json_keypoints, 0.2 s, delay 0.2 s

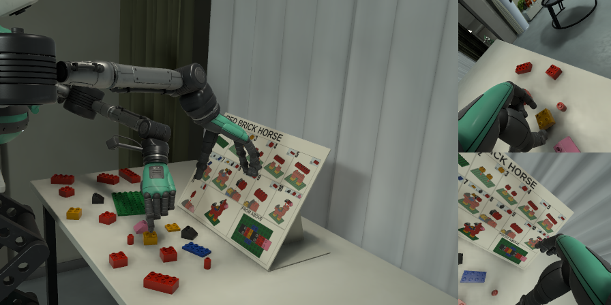R 474 -365 219, 0 0 -100, 100 0 0, 96, tips 15 -12 123, 21 106 124, 4 106 125, -13 107 122, -28 104 102. L 375 -198 51, -1 1 -100, 26 96 0, 27, tips 15 -18 124, 15 -75 125, 6 -44 74, -10 -40 66, -21 -39 60. Camera -11 -1219 537, 48 83 -27, 87 -49 6
{"right": {"points": [474.3, -364.7, 339.1, 416.2, -364.7, 219.2, 532.2, -364.7, 219.1], "thumb": [14.9, -12.0, 123.1], "index": [21.1, 105.6, 124.2], "middle": [3.9, 106.3, 125.3], "ring": [-12.6, 106.7, 121.6], "little": [-28.2, 104.3, 102.2]}, "left": {"points": [376.2, -198.6, 171.0, 381.4, -175.3, 51.1, 369.0, -220.3, 50.9], "thumb": [14.8, -17.9, 124.3], "index": [15.0, -75.5, 125.3], "middle": [6.3, -43.7, 74.2], "ring": [-10.0, -40.4, 66.1], "little": [-21.4, -39.0, 59.8]}}

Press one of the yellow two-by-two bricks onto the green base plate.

{"right": {"points": [474.2, -364.7, 339.3, 416.2, -364.8, 219.3, 532.2, -364.7, 219.3]}, "left": {"points": [376.0, -202.0, 161.4, 381.3, -178.8, 41.4, 368.9, -224.1, 41.3], "thumb": [14.8, -17.3, 124.5], "index": [14.9, -75.6, 125.3], "middle": [6.3, -43.7, 73.6], "ring": [-10.0, -40.5, 66.1], "little": [-21.1, -39.0, 59.8]}}
